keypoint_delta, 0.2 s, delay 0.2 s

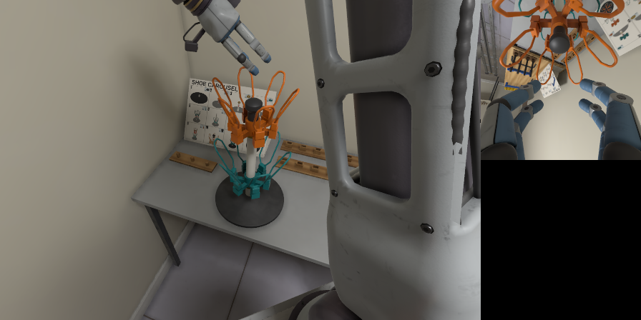R 32 196 548, 67 73 18, -26 1 96, 60, tips 18 -38 146, 18 38 146, -18 38 147, -18 -38 147. Base. Head -19 44. Camera 698, 0 69 72, 100 0 0

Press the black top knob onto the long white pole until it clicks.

done
